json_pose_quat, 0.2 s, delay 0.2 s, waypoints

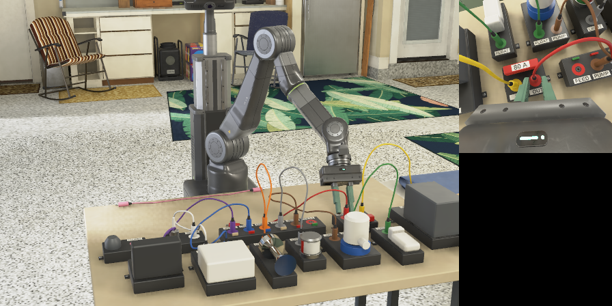R 645 176 52, 57 -10 -82, -18 -98 0, 24. Base. Camera 2094 -544 710, -92 25 -30, 27 96 -1
{"arm": {"position": [0.645, 0.176, 0.052], "rotation": [0.026, 0.949, -0.086, 0.301], "gripper": 0.024}, "base": [0.000, 0.000, 0.000]}

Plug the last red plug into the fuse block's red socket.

{"arm": {"position": [0.629, 0.178, 0.074], "rotation": [0.027, 0.949, -0.088, 0.300]}}
